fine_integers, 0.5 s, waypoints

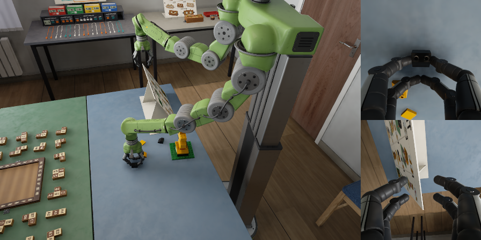R 521 -497 324, 0 0 -100, 99 17 0, 45, tips 19 -30 147, 18 31 147, -18 31 146, -18 -31 147. L 545 36 18, 0 0 -100, 100 3 0, 26, tips 19 21 146, 18 -21 146, -18 -6 141, -18 6 141. Base. Camera 346 933 1074, -3 -76 -65, -100 3 2
52051,-49684,32419,-20216,-23992,29,4498,1861,-3040,14670,1842,3058,14664,-1842,3109,14646,-1842,-3107,14659,54527,3598,1751,-21819,-22583,-44,2571,1873,2071,14613,1842,-2099,14609,-1842,-595,14062,-1842,579,14073,0,0,0

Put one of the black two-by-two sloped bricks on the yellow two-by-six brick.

52036,-49687,32434,-20224,-24001,30,4468,1861,-3029,14669,1842,3037,14663,-1842,3119,14647,-1842,-3122,14660,54408,3629,1847,-21821,-22583,-46,1227,1874,1731,14568,1842,-1562,14565,-1842,-1686,14519,-1842,1667,14530,6,-15,-2
